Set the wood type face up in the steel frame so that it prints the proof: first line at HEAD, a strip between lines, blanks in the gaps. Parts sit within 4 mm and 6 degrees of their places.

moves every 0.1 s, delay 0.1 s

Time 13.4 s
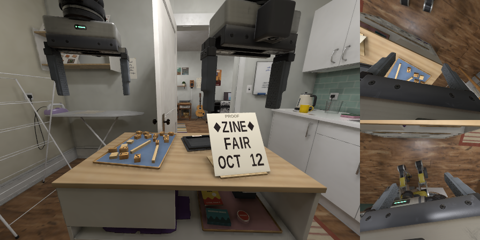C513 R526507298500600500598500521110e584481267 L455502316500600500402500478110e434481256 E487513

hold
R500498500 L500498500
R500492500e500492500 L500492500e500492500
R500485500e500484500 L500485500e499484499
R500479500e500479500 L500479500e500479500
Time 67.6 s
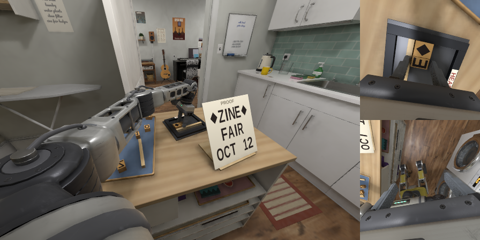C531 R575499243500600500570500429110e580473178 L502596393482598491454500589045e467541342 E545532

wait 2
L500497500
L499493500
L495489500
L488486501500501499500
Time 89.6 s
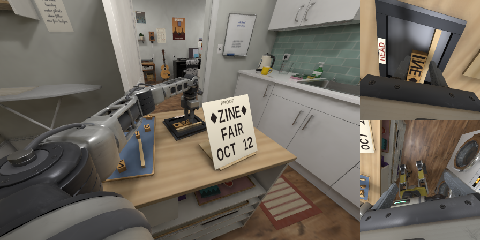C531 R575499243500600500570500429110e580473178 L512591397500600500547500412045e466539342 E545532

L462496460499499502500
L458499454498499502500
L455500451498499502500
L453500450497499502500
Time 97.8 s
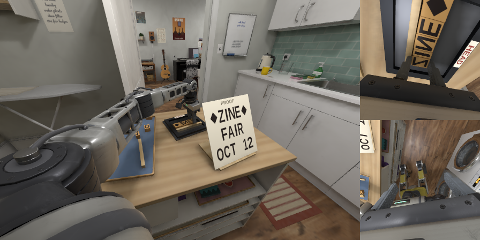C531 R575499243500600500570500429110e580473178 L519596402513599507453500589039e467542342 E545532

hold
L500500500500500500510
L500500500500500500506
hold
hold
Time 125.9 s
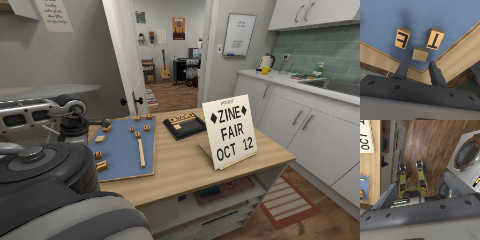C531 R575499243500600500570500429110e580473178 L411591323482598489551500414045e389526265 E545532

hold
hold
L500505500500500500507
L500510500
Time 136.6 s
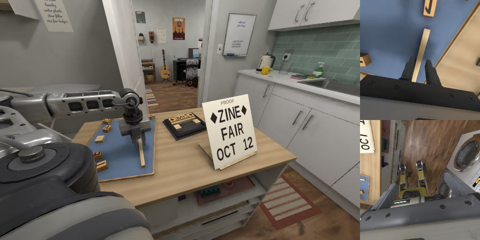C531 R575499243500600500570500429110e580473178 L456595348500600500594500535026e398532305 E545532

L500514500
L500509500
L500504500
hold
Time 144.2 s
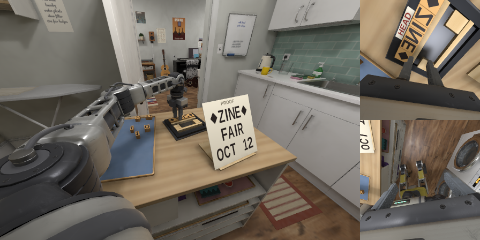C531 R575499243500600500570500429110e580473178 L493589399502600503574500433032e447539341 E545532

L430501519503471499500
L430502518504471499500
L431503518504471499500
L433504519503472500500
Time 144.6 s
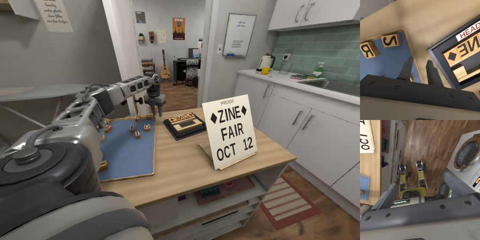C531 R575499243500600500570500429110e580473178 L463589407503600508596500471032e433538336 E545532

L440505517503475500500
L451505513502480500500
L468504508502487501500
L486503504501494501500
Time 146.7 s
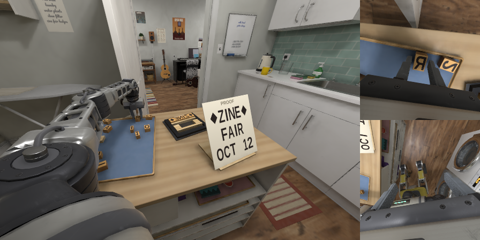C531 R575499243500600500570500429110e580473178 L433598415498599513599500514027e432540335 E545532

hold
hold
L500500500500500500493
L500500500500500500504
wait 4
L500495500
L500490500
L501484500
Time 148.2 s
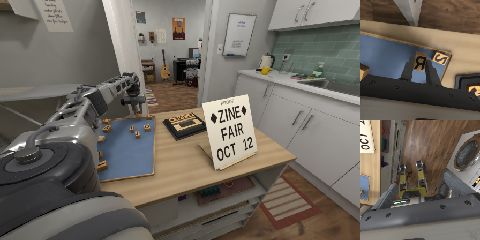C531 R575499243500600500570500429110e580473178 L438589413498599514599500517027e430538335 E545532

L564494480500491500500
L571500478499490500500e510498506
L572503478499490500500
L572503478499490499500
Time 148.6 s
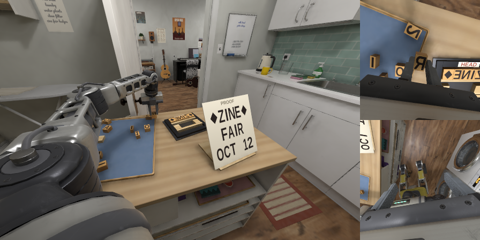C531 R575499243500600500570500429110e580473178 L466586405495599513596501529027e430537335 E545532

L571505478499490499500
L567505479500491500500
L559505481500492500500
L540504487500494500500
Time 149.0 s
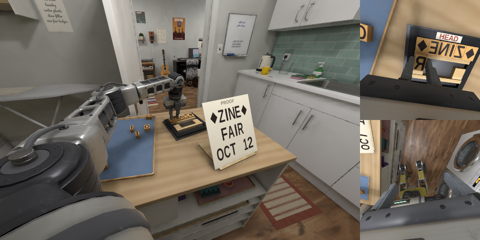C531 R575499243500600500570500429110e580473178 L495588395494599512591501542027e444538340 E545532

L522503494
L508501498500499499500
hold
hold
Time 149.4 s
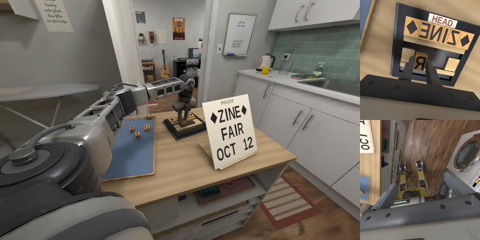C531 R575499243500600500570500429110e580473178 L504589393494599512589500546027e451539341 E545532

L500500500
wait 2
L500501500
L500503500
L500504500
L500505500
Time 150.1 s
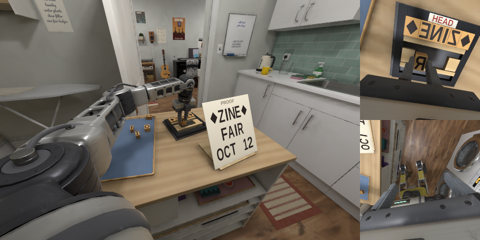C531 R575499243500600500570500429110e580473178 L504590393494599512589500546027e451539341 E545532

L500506500
L500506500
L500506500
L500506500
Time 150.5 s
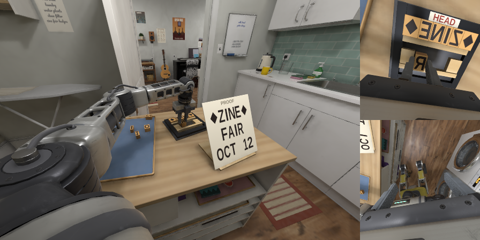C531 R575499243500600500570500429110e580473178 L504592393494599512589500546027e451540341 E545532

L500505500
L500505499
L499505499
L498505499
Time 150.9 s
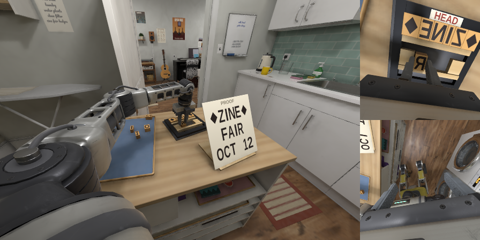C531 R575499243500600500570500429110e580473178 L504595393494599512589500546027e451541341 E545532

L498504499
L499503500
L500502500
hold
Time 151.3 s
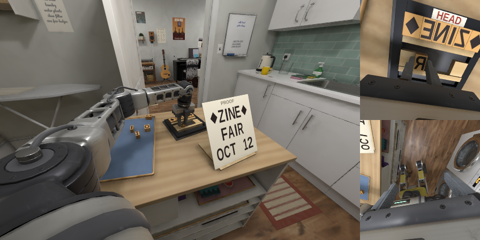C531 R575499243500600500570500429110e580473178 L503596392494599512589500546027e450542341 E545532

hold
L500501500500500500510
L500501500500500500506
hold
hold
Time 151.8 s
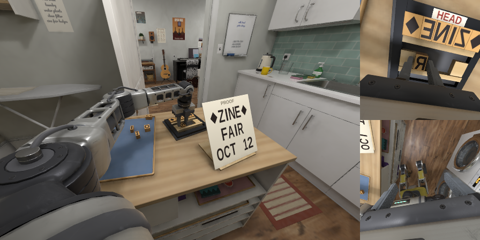C531 R575499243500600500570500429110e580473178 L503597392494599512589500546033e450542341 E545532

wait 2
L500497500
L500494500
L496489500499503500500
L488486499499509500500
L472486498499520499500
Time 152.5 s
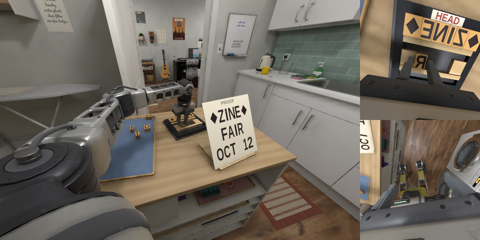C531 R575499243500600500570500429110e580473178 L503594392494599512590500544033e450541341 E545532

L456487496498532499500
L444492495496542500500
L438496494496547500500
L436500494496549501500
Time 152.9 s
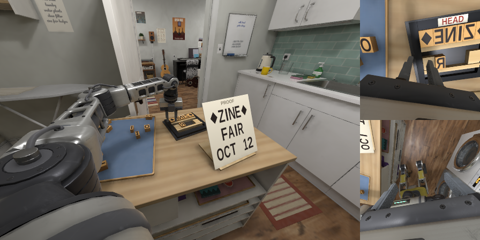C531 R575499243500600500570500429110e580473178 L486589391499599510600500502033e433539336 E545532

L435502493496549502500
L435504494497549502500
L436505494497549502500
L441505494497545503500
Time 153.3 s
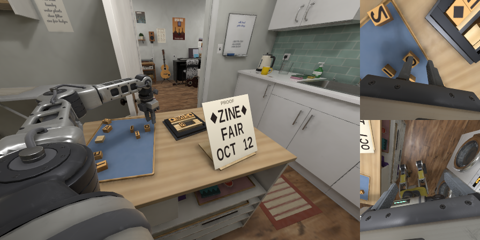C531 R575499243500600500570500429110e580473178 L457589388503600504576500435033e416536326 E545532

L450505495498539503500
L466504497499527502500
L482503498500514501500
L493502499500506501500
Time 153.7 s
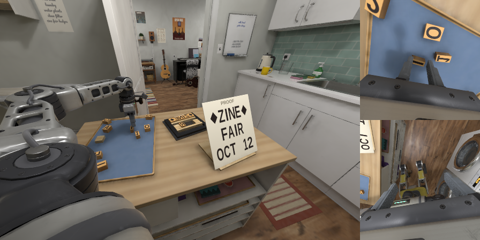C531 R575499243500600500570500429110e580473178 L436591386500600500530500404033e409534319 E545532

hold
hold
hold
L500501500500500500519
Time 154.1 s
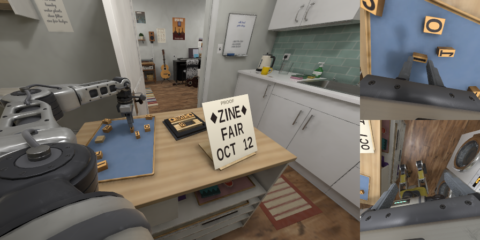C531 R575499243500600500570500429110e580473178 L434592386500600500524500403033e408534319 E545532

L500502500
L500505501
L500508501
L500510500500501500500
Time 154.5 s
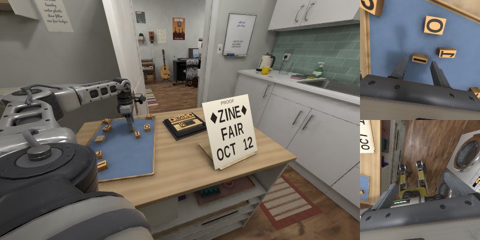C531 R575499243500600500570500429110e580473178 L434593386500600500524500403052e408534319 E545532

L500510500
L500508500
L500506500
hold
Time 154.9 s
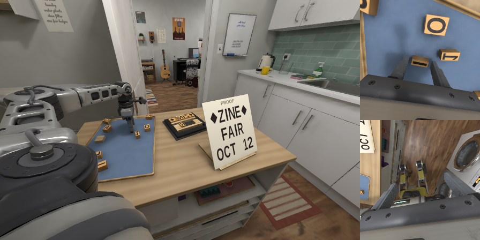C531 R575499243500600500570500429110e580473178 L434597386500600500523500403052e409534319 E545532

hold
hold
L500500500500500500481
hold
hold
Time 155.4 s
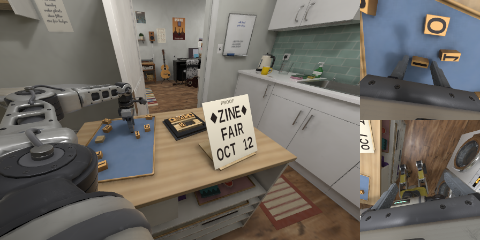C531 R575499243500600500570500429110e580473178 L434598386500600500523500403047e409534319 E545532

hold
hold
L500500500500500500494
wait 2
L500495500
L500490500
L500485500
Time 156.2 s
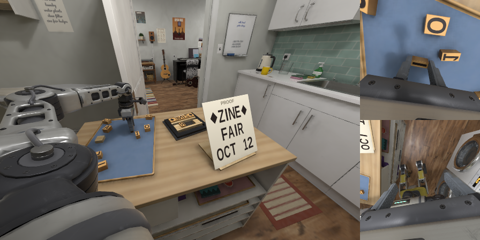C531 R575499243500600500570500429110e580473178 L434597386500600500523500403039e409534319 E545532

L503481500
L513480502500498500500
L526483503500497500500
L542489505500496500500
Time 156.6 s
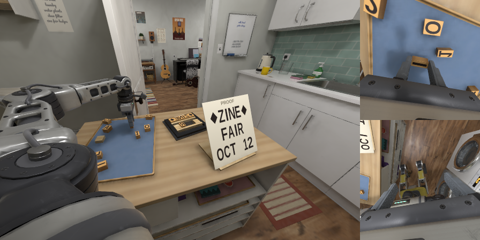C531 R575499243500600500570500429110e580473178 L437589386500600500525500403039e409534320 E545532

L555495507500495500500
L563498509500495500500e533506527
L566500509500494500500e538504527
L567501508500494500500e543503526
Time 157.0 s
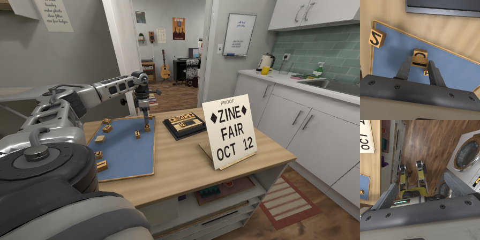C531 R575499243500600500571500429110e580473178 L459587389500600500531500405039e420537329 E545532

L566502508500494500500e547504523
L566503508500494500500e551503520
L565505508501494500500
L558505508501495500500
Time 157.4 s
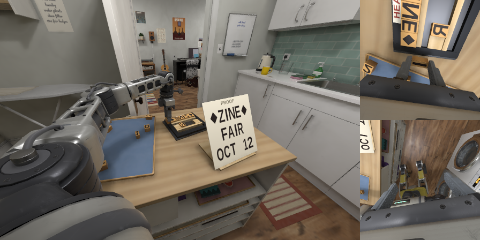C531 R575499243500600500570500429110e580473178 L488587393499600499540499408039e441538339 E545532

L548505506500496500500
L532504504501497500500
L517503502
L506501501
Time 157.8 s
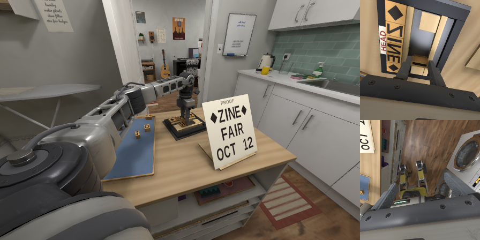C531 R575499243500600500570500429110e580473178 L508589395499600500546500411039e460539342 E545532

L501500500500500499500
hold
hold
hold
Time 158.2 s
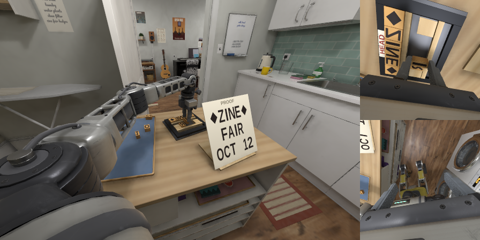C531 R575499243500600500570500429110e580473178 L510589395500600500546500411039e461539342 E545532

L500501501
L499503501
L499504500
L500505500
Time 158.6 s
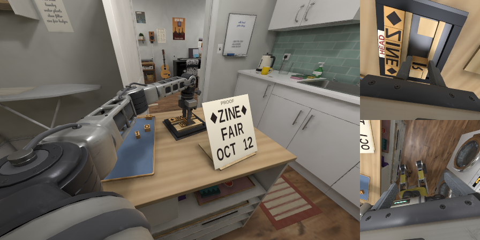C531 R575499243500600500570500429110e580473178 L510590395500600500546500411039e461539342 E545532

L500506500
L500506500
L500506500
L500505500
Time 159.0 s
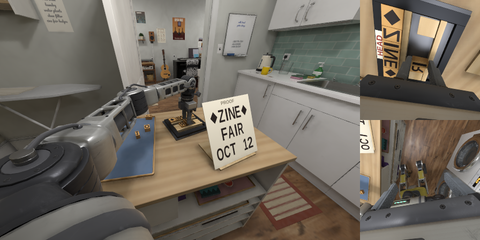C531 R575499243500600500570500429110e580473178 L510593395500600500546500411039e461540342 E545532

L500505500
L499505499
L498506499
L498506499
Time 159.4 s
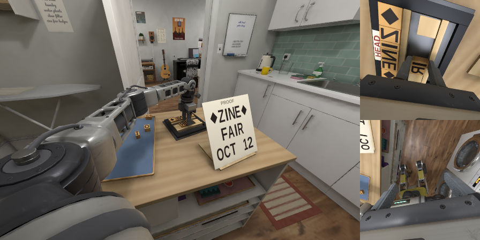C531 R575499243500600500570500429110e580473178 L509595395500600500546500411039e461541342 E545532

L499504500
L500503500
hold
hold
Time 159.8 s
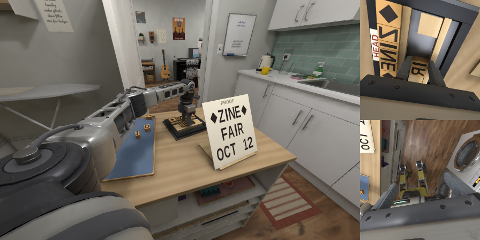C531 R575499243500600500570500429110e580473178 L509597395500600500546500411039e460542342 E545532

L501501500500500500510
L501501500500500500506
hold
hold
hold
